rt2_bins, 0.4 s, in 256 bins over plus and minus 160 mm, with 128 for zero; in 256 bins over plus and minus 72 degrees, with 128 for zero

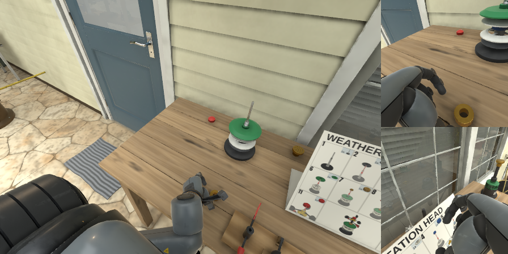R 594 -325 1082, 46 34 -82, 48 -87 -9, 25, tips 17 18 108, 26 74 109, 6 44 75, -13 40 67. L 384 169 800, 36 -30 -88, -55 -83 6, 33, tips 17 -12 111, 27 -81 112, 6 -43 75, -13 -40 67. Base. Head 36 44. Camera 116 47 1403, 58 42 -69, 58 -81 0

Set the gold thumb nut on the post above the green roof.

0 128 128 128 128 128 128 189 128 128 128 128 128 128 128 128 128 128 128 128 128 127 124 128 128 128 168 128 128 128 128 128 128 128 128 128 128 128 128 128 128 128 128 128
